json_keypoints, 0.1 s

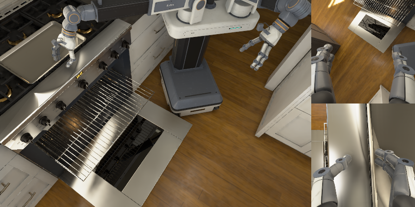R 306 -912 973, 26 -44 -86, -71 -70 14, 51, tips 0 -35 145, 12 34 146, -12 34 146. L 570 -75 1126, 16 -55 -82, -94 16 -29, 126, tips 0 75 145, 12 -74 147, -12 -74 147. Camera 1125 -637 1805, -50 14 -85, 21 98 4
{"right": {"points": [275.3, -859.9, 1076.9, 331.3, -887.3, 968.3, 281.0, -936.9, 978.4], "thumb": [0.0, -34.6, 145.3], "index": [11.5, 33.7, 146.4], "middle": [-11.5, 33.9, 146.4]}, "left": {"points": [551.1, -8.4, 1224.3, 501.5, -63.2, 1104.8, 639.2, -86.4, 1147.6], "thumb": [0.0, 75.2, 145.4], "index": [11.5, -74.1, 146.5], "middle": [-11.5, -74.1, 146.5]}}

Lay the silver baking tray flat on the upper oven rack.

{"right": {"points": [297.8, -838.3, 1074.7, 353.9, -865.7, 966.1, 303.4, -915.5, 976.2], "thumb": [0.0, -34.9, 145.4], "index": [11.5, 34.1, 146.4], "middle": [-11.5, 34.1, 146.4]}, "left": {"points": [550.8, -8.4, 1224.1, 501.3, -63.4, 1104.7, 639.0, -86.5, 1147.6]}}
